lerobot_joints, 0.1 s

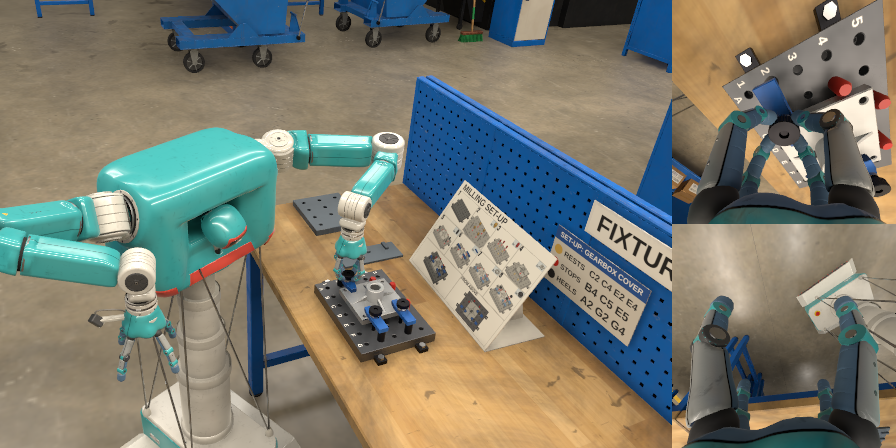R joints 125 101 -125 139 -78 73 132, 289 -360 166, -1 0 -100, -17 98 0, 126, tips 0 -73 123, 72 0 123, 0 72 123, -72 0 123. L joints 74 65 -72 126 -92 84 159, 364 225 96, -1 0 -100, 13 99 0, 28, tips 0 20 122, 20 0 122, 0 -21 123, -21 0 123. Torso joints 446. Base. Camera 1128 -865 1079, -51 68 -53, 77 63 6
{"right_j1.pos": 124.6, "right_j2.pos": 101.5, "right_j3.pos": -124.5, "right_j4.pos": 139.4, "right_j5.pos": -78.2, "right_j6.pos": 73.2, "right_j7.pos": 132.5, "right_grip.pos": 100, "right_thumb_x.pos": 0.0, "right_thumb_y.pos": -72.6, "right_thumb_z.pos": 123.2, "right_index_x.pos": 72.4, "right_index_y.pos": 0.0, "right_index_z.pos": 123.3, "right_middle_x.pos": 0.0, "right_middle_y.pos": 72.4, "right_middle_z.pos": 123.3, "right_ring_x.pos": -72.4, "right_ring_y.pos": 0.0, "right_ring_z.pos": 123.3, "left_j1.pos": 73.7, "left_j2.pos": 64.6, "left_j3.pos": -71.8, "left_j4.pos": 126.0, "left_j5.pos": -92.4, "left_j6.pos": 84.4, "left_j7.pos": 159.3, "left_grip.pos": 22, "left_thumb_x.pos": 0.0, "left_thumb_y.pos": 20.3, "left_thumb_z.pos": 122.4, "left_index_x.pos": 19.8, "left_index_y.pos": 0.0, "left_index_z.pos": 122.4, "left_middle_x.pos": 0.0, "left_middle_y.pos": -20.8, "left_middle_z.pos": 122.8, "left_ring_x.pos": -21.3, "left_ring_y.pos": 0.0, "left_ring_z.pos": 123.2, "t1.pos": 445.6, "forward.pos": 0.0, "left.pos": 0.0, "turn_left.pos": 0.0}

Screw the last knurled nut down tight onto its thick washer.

{"right_j1.pos": 124.6, "right_j2.pos": 101.5, "right_j3.pos": -124.5, "right_j4.pos": 139.4, "right_j5.pos": -78.2, "right_j6.pos": 73.2, "right_j7.pos": 132.5, "right_grip.pos": 100, "right_thumb_x.pos": 0.0, "right_thumb_y.pos": -72.5, "right_thumb_z.pos": 123.2, "right_index_x.pos": 72.3, "right_index_y.pos": 0.0, "right_index_z.pos": 123.3, "right_middle_x.pos": 0.0, "right_middle_y.pos": 72.3, "right_middle_z.pos": 123.3, "right_ring_x.pos": -72.3, "right_ring_y.pos": 0.0, "right_ring_z.pos": 123.3, "left_j1.pos": 73.5, "left_j2.pos": 65.1, "left_j3.pos": -71.6, "left_j4.pos": 126.1, "left_j5.pos": -92.4, "left_j6.pos": 84.0, "left_j7.pos": 153.0, "left_grip.pos": 10, "left_thumb_x.pos": 0.0, "left_thumb_y.pos": 6.0, "left_thumb_z.pos": 114.8, "left_index_x.pos": -2.7, "left_index_y.pos": 0.0, "left_index_z.pos": 109.8, "left_middle_x.pos": 0.0, "left_middle_y.pos": 3.1, "left_middle_z.pos": 109.7, "left_ring_x.pos": 3.4, "left_ring_y.pos": 0.0, "left_ring_z.pos": 110.0, "t1.pos": 445.7, "forward.pos": 0.0, "left.pos": 0.0, "turn_left.pos": 0.0}
